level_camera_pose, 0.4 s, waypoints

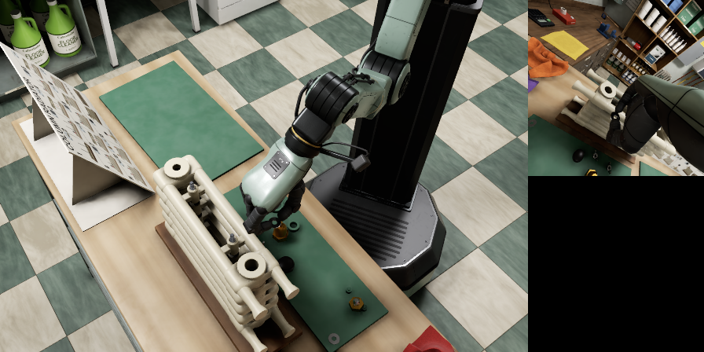R 16 868 560, -2 100 -1, -82 -2 -58, 7, tips 22 37 129, 24 73 130, 8 53 81, -14 50 72. Base. Camera 1126, 0 79 61, 100 0 0
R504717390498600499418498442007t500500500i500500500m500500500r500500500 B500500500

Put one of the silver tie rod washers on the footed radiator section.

R486712384499600500418500443000t501504499i501497499
